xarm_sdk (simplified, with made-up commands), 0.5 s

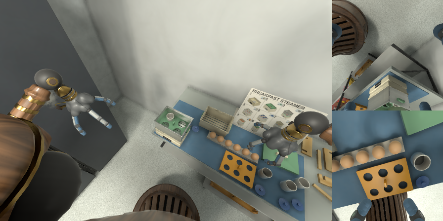R 463 -432 1025, 5 -3 -100, -99 -14 -4, 179, tips 0 -141 158, 140 0 160, 0 57 179, -58 -1 179. L 419 477 1095, 9 -26 -96, 44 88 -20, 195, tips 0 110 179, 110 0 179, 0 -110 179, -110 0 179. Base. Camera 106 17 1686, 60 14 -79, 22 -98 0
right.set_servo_cartesian([462.7, -431.8, 1025.4, -177.5, -2.0, -81.8])
right.set_gripper_position(778)
right.move_thumb(0.0, -141.4, 158.3)
right.move_index(140.2, 0.1, 160.5)
right.move_middle(0.2, 57.0, 178.8)
right.move_ring(-57.6, -0.6, 178.8)
left.set_servo_cartesian([418.8, 476.7, 1095.4, -168.5, 11.0, 155.6])
left.set_gripper_position(850)
left.move_thumb(0.0, 109.8, 178.8)
left.move_index(109.8, 0.0, 178.8)
left.move_middle(0.0, -109.8, 178.8)
left.move_ring(-109.8, 0.0, 178.8)
base.move(0.0, 0.0, 0.0)

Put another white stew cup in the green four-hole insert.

right.set_servo_cartesian([426.1, -541.9, 958.2, -177.4, -2.5, -92.4])
right.move_thumb(0.0, -141.3, 158.3)
right.move_index(139.8, 0.1, 160.7)
right.move_middle(0.1, 57.1, 178.7)
right.move_ring(-57.7, -0.5, 178.7)
left.set_servo_cartesian([418.9, 476.2, 1095.5, -168.5, 11.0, 155.6])
base.move(-0.1, 0.1, 0.0)
